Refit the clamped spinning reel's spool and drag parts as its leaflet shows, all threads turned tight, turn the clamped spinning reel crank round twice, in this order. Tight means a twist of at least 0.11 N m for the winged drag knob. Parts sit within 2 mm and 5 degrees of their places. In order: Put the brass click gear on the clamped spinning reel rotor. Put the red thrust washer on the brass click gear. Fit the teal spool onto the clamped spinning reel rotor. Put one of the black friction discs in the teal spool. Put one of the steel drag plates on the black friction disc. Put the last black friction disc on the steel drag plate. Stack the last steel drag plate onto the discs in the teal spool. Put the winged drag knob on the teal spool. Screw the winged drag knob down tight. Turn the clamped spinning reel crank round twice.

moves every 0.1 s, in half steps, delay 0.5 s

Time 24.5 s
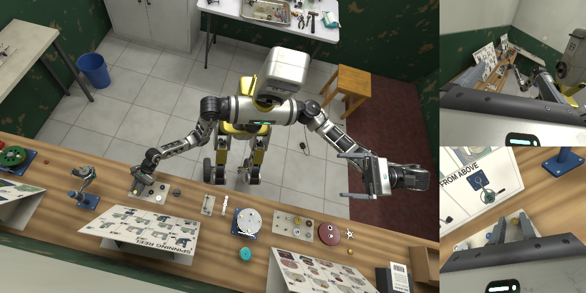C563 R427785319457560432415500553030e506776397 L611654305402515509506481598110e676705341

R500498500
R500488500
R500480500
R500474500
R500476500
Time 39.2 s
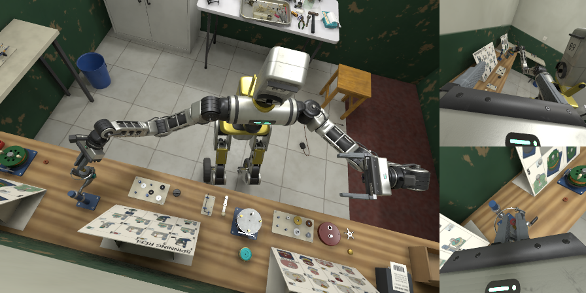C563 R378736333441561448434500575014e456749393 L611654305402515509506481598110e676705341

R500512500
R500520500
R500522500
R500516500
R500510500
hold
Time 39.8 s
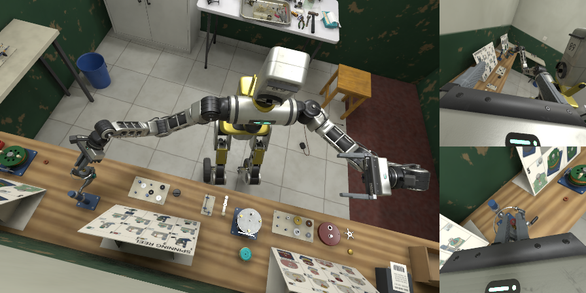C563 R378737333441561448434500575014e457750394 L611654305402515509506481598110e676705341

hold
R500500500500500500509
hold
hold
R500500500
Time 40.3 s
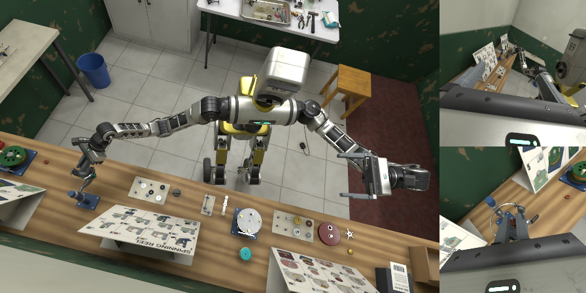C563 R378741333441561448434500575014e459751394 L611654305402515509506481598110e676705341

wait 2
R514480509
R529464514500498500540
R559464500500486500540e506508501
R586478476501474498539e514516500
R602492458501468498500
R606500448502464501500
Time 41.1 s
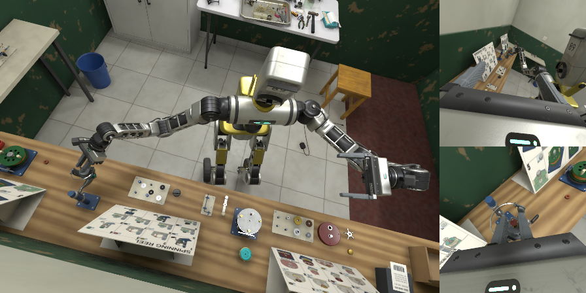C563 R378741333441562448434500575023e459751394 L611654305402515509506481598110e676705341

R608506445502464501500
R608506445502462501500
R610506446500462500500
R608508448501462498500e514512490
R608508448503462499500e511510486
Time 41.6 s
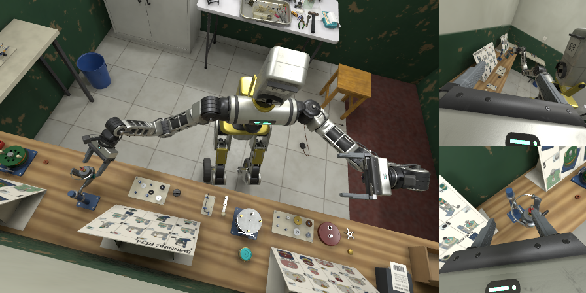C563 R398735329451562438421499561076e462755395 L611654305402515509506481598110e676705341

R610506446502462501500
R610506449500462500500
R607506449501464498500
R607506449501464498500
R609504450500462500500
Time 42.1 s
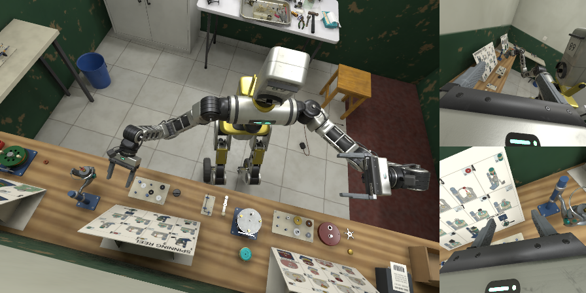C563 R427737315474562426405498532076e466758394 L611654305402516509506481598110e676705341

R608506452500462500500e500498467
R608506452502464501500e499496460
R608504452502464501500e498492454
R608504452500462500500e500490451
R607506454500462500500e505492447
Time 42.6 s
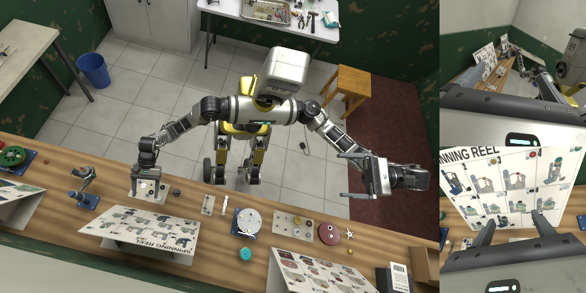C563 R456738302499564423400497499076e466758389 L611654305402516509506481598110e676705341

R607506454500464500500e509490440
R607504454501464498500e517490435
R607504454501464498500e525490431
R607506454500462500500e533492429
R607506454500462500500e540490428
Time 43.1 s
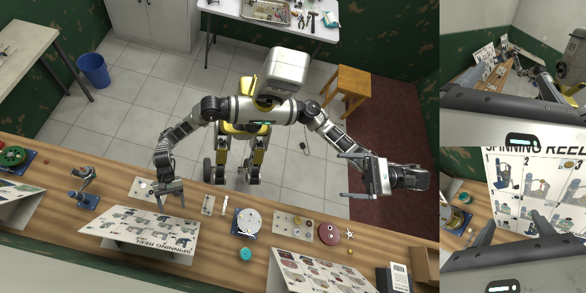C563 R486740289525565428406497465076e466756377 L611654305402516508506481598110e676705341

R606506456502464501500e547488428
R606506456502464501500e552486429
R606506456500464500500e557482432
R604508454500464500500e562478435
R600518454501464498500e564476439
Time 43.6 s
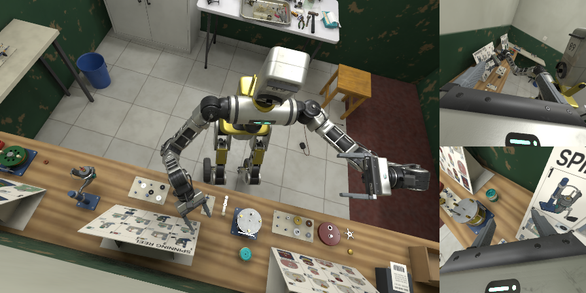C563 R514742277547566441423497436076e473754358 L611655305402516508506481598110e676705341

R595532454503464499500e566476444
R584552453502464501500e565474453
R571568455500466500500e563474459
R552582459500472500500
R531590465502476501500
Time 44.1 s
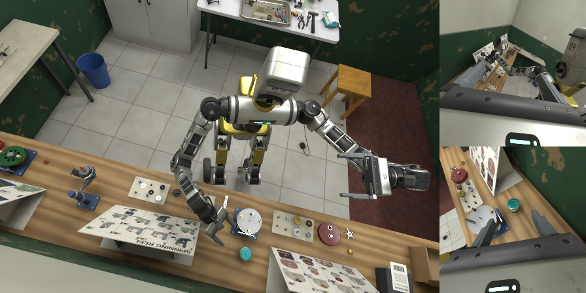C563 R542744266563567461449498414076e489748341 L611654305402516509506481598110e676705341

R514582474502484501500
R506568480500490500500
R500550488500494500500
R498532492500496500500
R498514496
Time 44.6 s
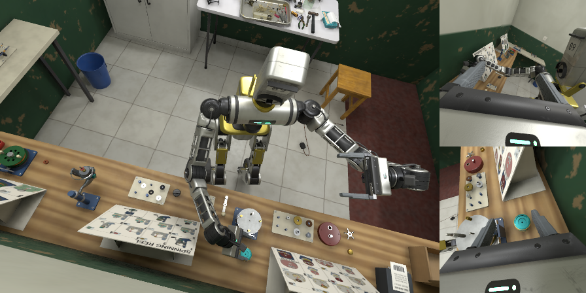C563 R561760255571568483477499403076e504741330 L611655305402515508505481598110e676705341

hold
R500502500
hold
hold
hold
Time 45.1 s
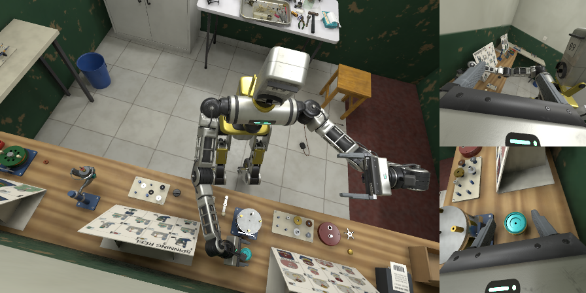C563 R562774251573568490486500401076e509737327 L611654305402516508506481598110e676705341

hold
R504516500
R510530499
R509530501
R503520499
R500512500
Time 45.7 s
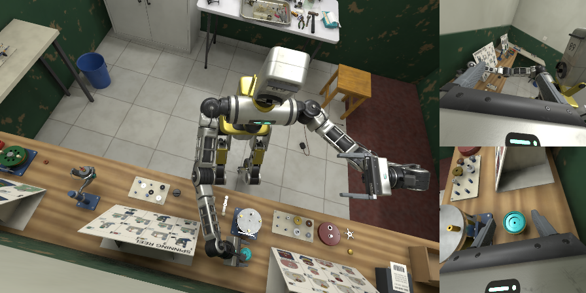C563 R562774251573568489485500401076e509738328 L611654305402515509506481598110e676705341

R500504500
hold
hold
R500500500500500500475
hold
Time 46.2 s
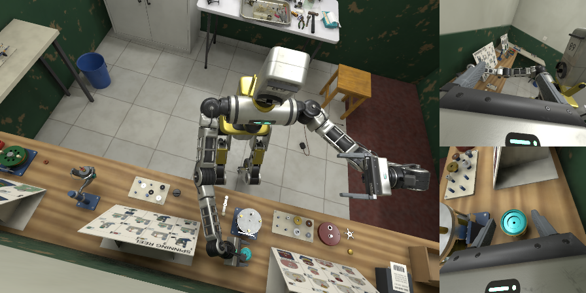C563 R564780251573568489485500401076e511738327 L611654305402515509506481598110e676705341

hold
hold
R500494500
R500484500500500500493
R500476500
R500474500
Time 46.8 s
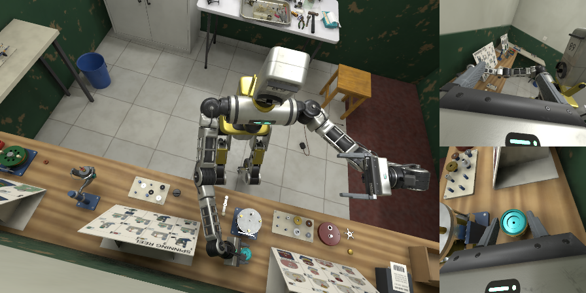C563 R564780251573568489485500401058e511738328 L611654305402515509506481598110e676705341

R498480499
hold
R500496500
hold
hold
hold
